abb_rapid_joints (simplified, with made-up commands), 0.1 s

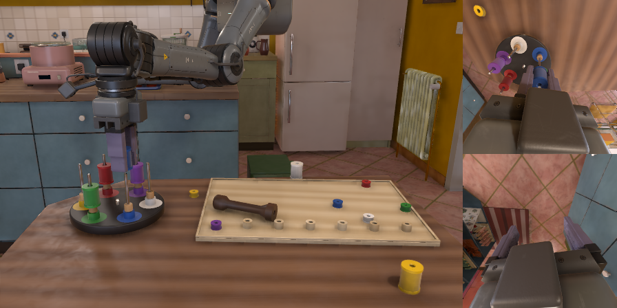R joints 11 0 2 89 0 -100 -2, 497 -261 838, 0 0 -100, 0 -100 0, 94. L joints 36 33 27 59 24 -107 87, 472 690 994, 0 0 -100, 49 87 0, 28. Torso joints 498. Base. Camera 484 1438 1247, -26 -91 -31, -96 28 -1
T_ROB_R: MoveAbsJ [11.1,0.3,1.8,89.0,-0.2,-100.1,-1.7], v10, fine, tool0;
T_ROB_R: g_MoveTo 94.0;
T_ROB_L: MoveAbsJ [35.8,32.8,27.3,59.4,24.3,-107.4,86.5], v10, fine, tool0;
T_ROB_L: g_MoveTo 27.9;
Set_torso [497.7];
Set_base [0.0,0.0,0.0];

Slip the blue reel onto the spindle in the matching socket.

T_ROB_L: MoveAbsJ [35.4,32.4,27.7,59.3,24.4,-106.7,86.3], v20, fine, tool0;
T_ROB_L: g_MoveTo 23.7;
Set_base [0.1,0.1,0.0];
